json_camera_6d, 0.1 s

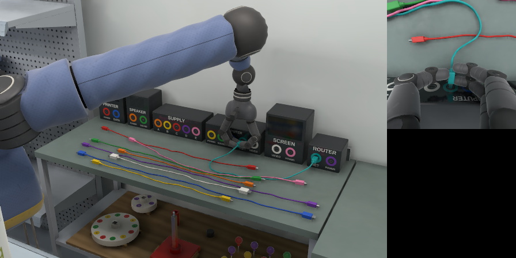R 159 62 1719, -3 93 37, -87 -21 45, 4, tips 0 -14 158, 15 11 159, -15 14 160. Base. Camera 824, -2 -91 -42
{"arm": {"position": [0.159, 0.062, 1.719], "rotation": [-0.497, 0.311, -0.810, -0.867, -0.211, 0.451], "gripper": 0.004, "thumb": [0.000, -0.014, 0.158], "index": [0.015, 0.011, 0.159], "middle": [-0.015, 0.014, 0.160]}, "base": [0.000, 0.000, 0.000]}

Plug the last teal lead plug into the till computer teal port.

{"arm": {"position": [0.165, 0.057, 1.725], "rotation": [-0.498, 0.326, -0.804, -0.867, -0.215, 0.450], "gripper": 0.000, "thumb": [0.000, 0.007, 0.143], "index": [0.015, -0.006, 0.148], "middle": [-0.015, -0.007, 0.148]}, "base": [0.000, 0.000, 0.000]}
